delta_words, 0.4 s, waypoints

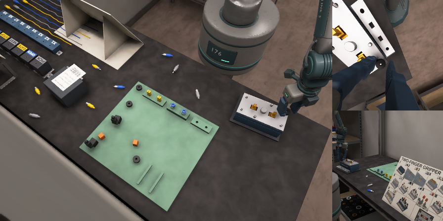R 438 715 404, 14 99 2, 97 -14 21, 30. Base. Camera 810, -1 87 49, 100 1 0

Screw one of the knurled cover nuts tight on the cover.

R left 9 away 12 ccw 54
